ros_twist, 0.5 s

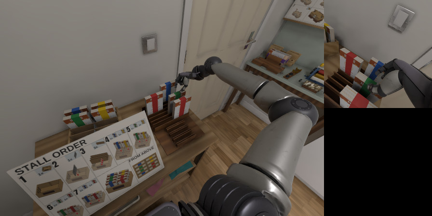R 533 -362 210, 0 40 -92, 100 2 0, 17, tips 13 18 104, 13 61 105, 5 36 62, -8 34 55. Base. Head -29 49. Camera 119 -41 649, 58 -31 -75, -48 -88 0

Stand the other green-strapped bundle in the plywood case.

twist: {linear: {x: 0.003, y: 0.001, z: -0.042}, angular: {x: -0.01, y: 0.01, z: 0.02}}
gripper: {position: 0.016}
thumb: {thumb_x: 0.000, thumb_y: 0.003, thumb_z: 0.000}
index: {index_x: 0.000, index_y: -0.002, index_z: 0.000}
middle: {middle_x: 0.000, middle_y: 0.000, middle_z: 0.000}
ring: {ring_x: 0.000, ring_y: 0.000, ring_z: 0.000}
cmd_vel: {linear: {x: 0.000, y: 0.000}, angular: {z: 0.000}}
head: {pan: 0.00, tilt: 0.00}
